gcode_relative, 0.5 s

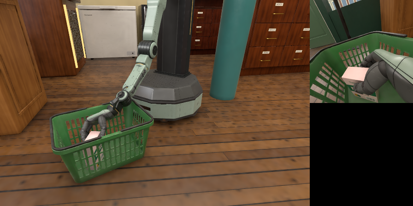R 719 32 138, 66 39 -65, 51 -86 0, 48, tips 19 19 149, 27 87 150, 5 87 150, -16 87 146. Camera 1101 649 656, -75 -50 -44, -56 83 0

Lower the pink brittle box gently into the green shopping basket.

G91 G1 X-0.1 Y-0.1 Z26.1 A0.0 B0.0 C0.0 S70.4
M100 (thumb) 0.0 -11.1 -0.9
M100 (index) 0.1 15.5 -0.8
M100 (middle) -0.1 13.3 0.2
M100 (ring) -0.1 13.3 0.1
